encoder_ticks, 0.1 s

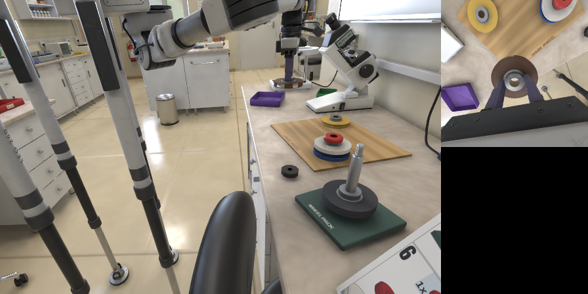R joints 69 103 -83 116 105 -91 -91, 664 -66 962, 0 0 -100, -64 -77 0, 39. Torso joints 606. Base. Camera 176 -765 1140, 26 84 -47, 94 -34 -8
2829,3222,1108,3371,3242,1016,1008,39,606,0,0,2048

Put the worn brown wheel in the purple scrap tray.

2725,3212,1102,3342,3230,1011,1083,0,607,0,0,2048
